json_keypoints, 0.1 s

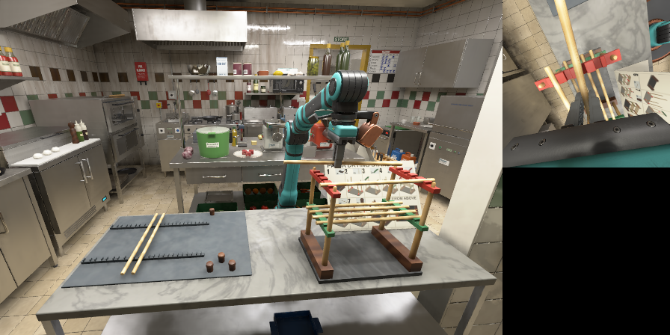R 654 -231 362, 0 -1 -100, -89 46 0, 11. Base. Camera 1146 -753 589, -85 40 -34, 42 91 0
{"arm": {"points": [654.1, -230.4, 482.1, 667.4, -238.3, 362.2, 640.1, -224.1, 362.1]}, "base": [0.0, 0.0, 0.000]}

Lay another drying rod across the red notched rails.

{"arm": {"points": [694.4, -170.4, 474.5, 706.1, -175.8, 354.5, 681.9, -166.4, 354.5]}}
